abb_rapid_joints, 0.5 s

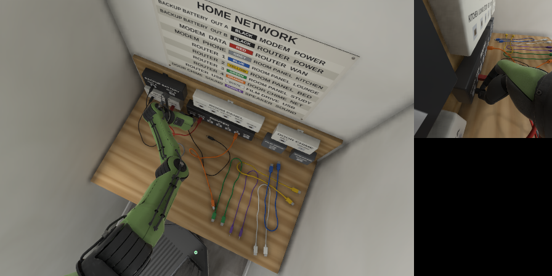R joints 16 40 53 -92 160, 347 -642 872, 19 -48 -86, -97 -21 -10, 0, tips 14 38 123, 16 58 125, 7 46 63, -10 43 55. Torso joints 822. Base. Camera -44 -334 2063, 21 -23 -95, -74 -67 -1
MoveAbsJ [16.3,40.4,52.5,-91.5,160.0], vmax, fine, tool0;
g_MoveTo 0.0;
Set_thumb [14.2,38.3,123.0];
Set_index [15.8,58.3,124.7];
Set_middle [6.8,45.6,62.7];
Set_ring [-9.9,42.8,55.5];
Set_torso [821.9];
Set_base [0.0,0.0,0.0];

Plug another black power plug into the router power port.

MoveAbsJ [17.1,40.7,51.5,-90.3,159.7], vmax, fine, tool0;
Set_thumb [20.1,70.7,104.9];
Set_index [23.4,24.3,105.1];
Set_middle [6.8,45.2,62.3];
Set_ring [-9.9,43.3,55.5];
